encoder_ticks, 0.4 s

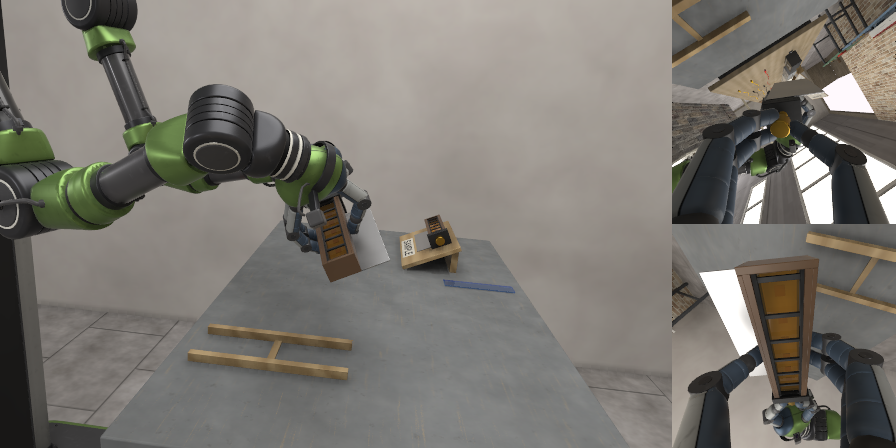R joints 19 26 93 -127 70 -18, 696 -252 210, 27 57 -77, -90 -13 -41, 38, tips 0 -26 144, 12 29 146, -12 29 146. L joints -17 18 87 86 -27 150, 666 -135 239, 24 -93 -26, 79 3 61, 9, tips 0 12 143, 12 -14 145, -12 -13 145. Torso joints 657. Base. Camera 753 -922 408, -8 96 -27, 99 10 7
2263,2340,3102,606,2840,1847,38,0,-26,144,12,29,146,-12,29,146,1849,2258,3033,3022,1739,3754,9,0,12,143,12,-14,145,-12,-13,145,657,0,0,2048

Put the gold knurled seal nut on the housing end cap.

2264,2341,3105,607,2842,1848,23,0,2,133,12,5,139,-12,4,138,1845,2259,3030,3020,1745,3752,0,0,-10,131,12,8,135,-12,8,136,657,0,0,2048
